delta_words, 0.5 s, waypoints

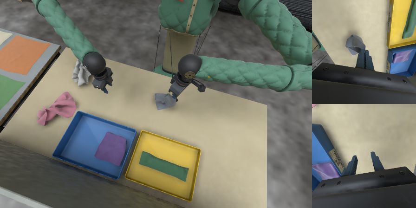R -243 703 397, -1 100 0, 33 1 94, 40. L 119 629 317, -11 99 -8, -65 -13 -75, 2. Base. Camera 847, 3 92 40, 100 -4 0

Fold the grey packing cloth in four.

R right 0 L right 60 down 66 near 48 tipaway 2 tipright 3 close 2 B500500500
